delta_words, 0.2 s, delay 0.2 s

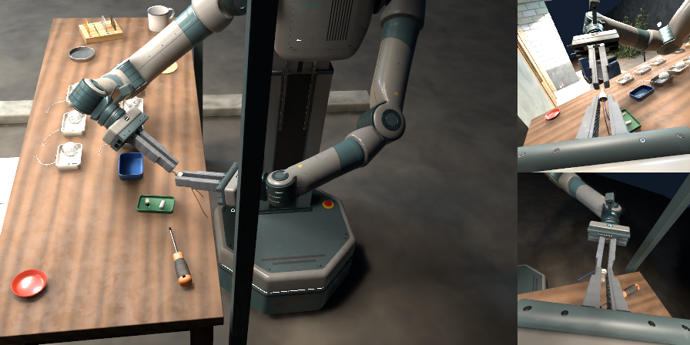R -158 947 1074, 80 50 -33, -30 -15 -94, 10. L -128 978 1058, -94 20 29, 32 15 94, 16. Camera 1148, 4 67 75, 100 -6 0

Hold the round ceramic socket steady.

R right 1 open 16 L right 0 close 16
